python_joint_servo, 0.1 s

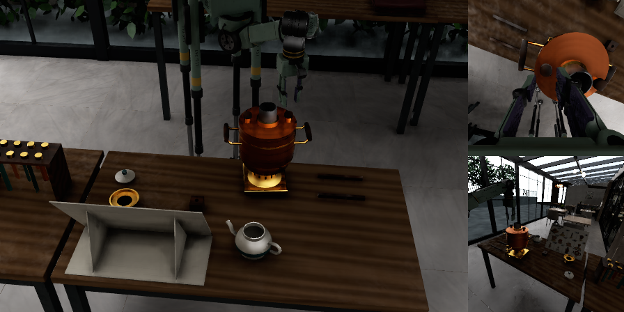R joints -32 114 74 62 -105 -115 146, 799 -20 365, 0 0 -100, -5 -100 0, 34. Torso joints 617. Base. Camera 2011 -619 1243, -73 25 -64, 32 95 0
arm.servo_j([-0.562, 1.990, 1.285, 1.081, -1.831, -2.003, 2.554])
arm.gripper.move(0.034)
torso.move(0.617)
base.move(0.000, 0.000, 0.000)

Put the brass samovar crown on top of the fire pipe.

arm.servo_j([-0.561, 1.993, 1.284, 1.078, -1.831, -2.006, 2.554])
